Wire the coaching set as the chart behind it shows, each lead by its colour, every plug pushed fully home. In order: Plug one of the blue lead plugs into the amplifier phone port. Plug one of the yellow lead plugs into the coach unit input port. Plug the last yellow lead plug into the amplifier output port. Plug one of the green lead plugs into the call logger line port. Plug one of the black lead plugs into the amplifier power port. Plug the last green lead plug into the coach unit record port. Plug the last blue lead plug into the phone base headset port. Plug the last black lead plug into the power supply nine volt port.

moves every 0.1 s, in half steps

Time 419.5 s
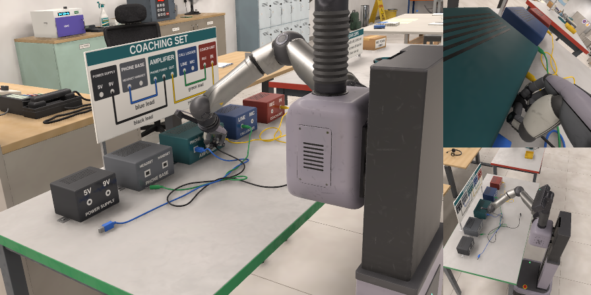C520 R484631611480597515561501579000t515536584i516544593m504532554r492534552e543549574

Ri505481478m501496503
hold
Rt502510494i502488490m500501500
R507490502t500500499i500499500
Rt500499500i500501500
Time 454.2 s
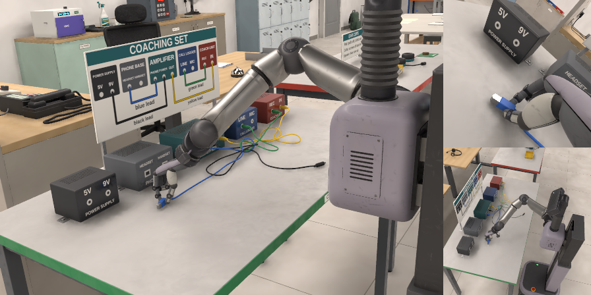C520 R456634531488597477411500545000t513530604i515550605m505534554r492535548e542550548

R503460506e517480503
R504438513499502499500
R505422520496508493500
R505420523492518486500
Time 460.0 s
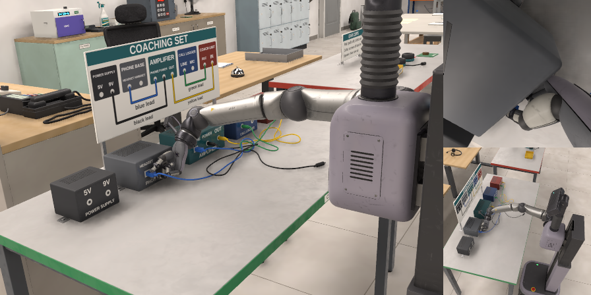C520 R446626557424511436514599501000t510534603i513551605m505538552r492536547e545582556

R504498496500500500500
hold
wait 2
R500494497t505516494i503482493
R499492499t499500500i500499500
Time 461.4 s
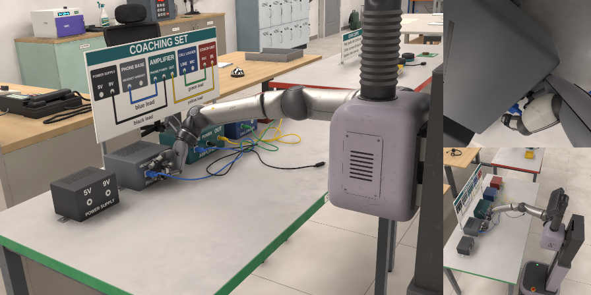C520 R446625557424511436514599500011t512523604i512559605m506536559r492535552e546582556

R518494505m500500502r500499503
R532486508t501499500m500500502
R549472505r500500501
R568456499501502499500i500499499
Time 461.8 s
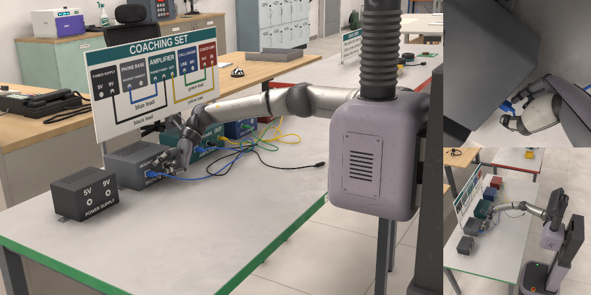C520 R450624558424511436514599500013t512522604i512558606m506536561r492534555e551581560

R585446493506508494500m500501501
R601444489513518490500
R612450493520532483500
R625462497529546475500
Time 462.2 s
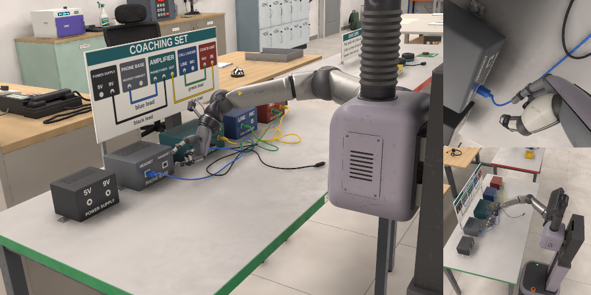C520 R465615558419519445519598505013t513522604i513557605m506537562r492534555e570571567

R630472503533558465500
R633480506533564460500
R627482508531566457500
R617486512526566455500
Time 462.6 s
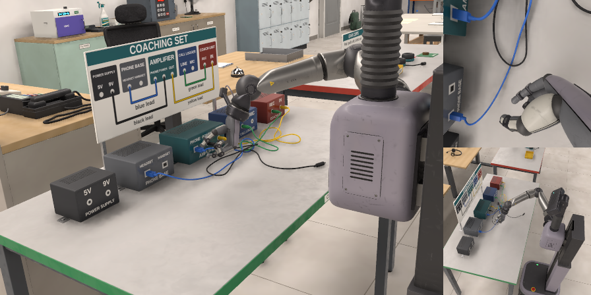C520 R486612560412543479542590512013t513521604i513557605m506537562r492534555e587558567

R597488512522558459500
R573490510515544466500
R548494507509528478500
hold
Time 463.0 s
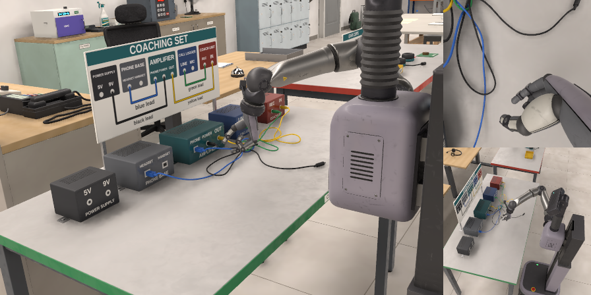C520 R500611563420560507560580506013t513521604i513557605m506537562r492534555e592553566

R508498500502506493500
hold
hold
hold
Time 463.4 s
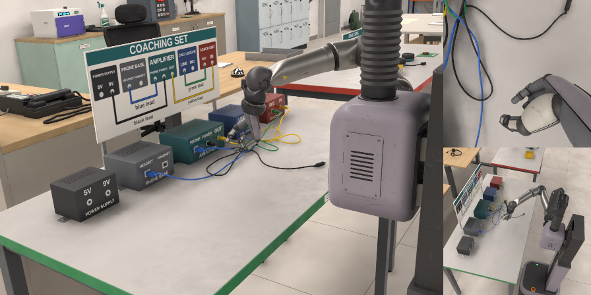C520 R502611564422562509563578505013t513521604i513557605m506537562r492534555e592553566

Rt500499501i500501501
Rt500493502i500509502
Rt500481501i500520501
Rt500474499i500526498
Rt500475497i500522497
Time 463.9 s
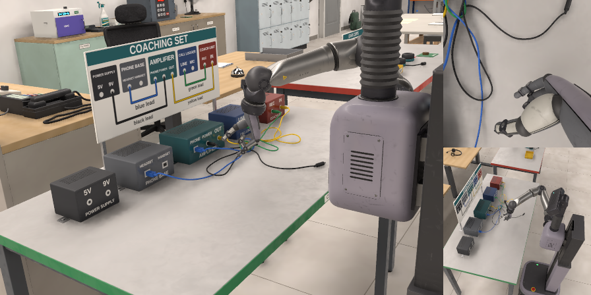C520 R502611564422562509563578505039t512505606i512576606m506537562r492534555e592553566

hold
hold
hold
hold
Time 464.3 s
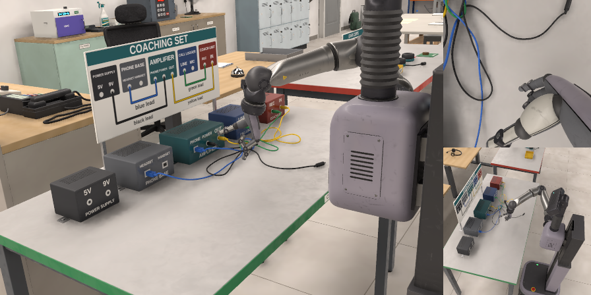C520 R502611564422562509563578505061t512490603i512589604m506537562r492534555e592553566

R513502502503508494500t500509500i500493501
R528506503502516487500t500514496i500489497
R555512511503532475500t500515490i500488494
R579518516504546463500t500512488i500488487
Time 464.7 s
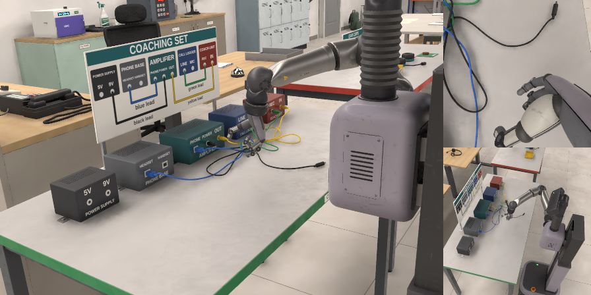C520 R507613565429569518569572498038t513505598i512575600m506537562r492534555e592552565

R601522522501560452500t501511491i501490490
R614526524497570445500t501511495i501490493
R621526528491574442500t501509498i501490498
R625528530484576440500i500495500
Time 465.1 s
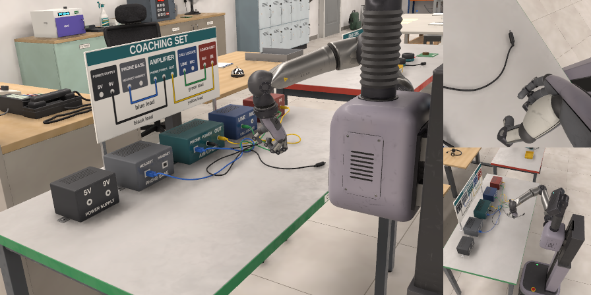C520 R527618570464586537581548467020t514517591i514562591m506537562r492534555e592551565

R627530531477578442500i500495500e515526507
R625530530472578444500t500500499i501496500
R618528528468574453500t500499500
R608526524467566460500t500502500i500498500
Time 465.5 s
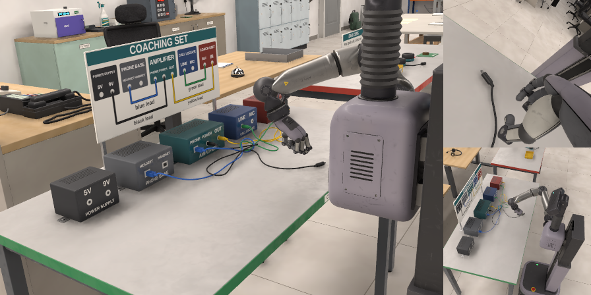C520 R548623575506596528568517429017t514518590i514558592m506537562r492534555e596556566

R587520519472552468500t500501500
R562514513479538478500t500505499i500494498m500500499r500500499
R535506508489522488500t500502500i500500499m499500500r500500501
Rt501506498i501495498m500500499r500500499
